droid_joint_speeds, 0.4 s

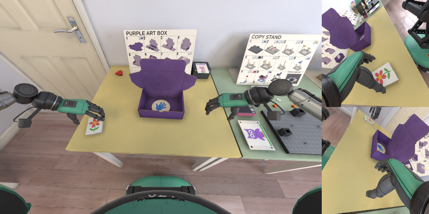R joints 13 71 -14 113 97 -63 -49, 418 -266 851, 0 2 -100, 36 93 2, 80, tips 15 -1 124, 21 94 125, 4 94 125, -12 95 122, -28 96 107. L joints 23 85 -35 104 120 -58 -78, 402 337 826, 2 -2 -100, -22 98 -3, 96, tips 15 10 124, 21 -103 125, 4 -104 125, -13 -104 122, -28 -103 103. Torso joints 236. Base. Head 0 45. Camera 138 0 1280, 61 0 -80, 0 -100 0

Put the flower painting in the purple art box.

[0.01, -0.01, -0.01, 0.00, -0.01, -0.01, 0.00, 0.17, 0.000, 0.000, 0.000, 0.000, 0.000, 0.000, 0.000, 0.000, 0.000, 0.000, 0.000, 0.000, 0.000, 0.000, 0.000, -0.04, -0.10, -0.04, -0.10, -0.05, 0.02, -0.08, 0.00, 0.000, 0.000, 0.000, 0.000, 0.000, 0.000, 0.000, 0.000, 0.000, 0.000, 0.000, 0.000, 0.000, 0.000, 0.000, 0.000, 0.000, 0.000, 0.000, 0.00, 0.00]
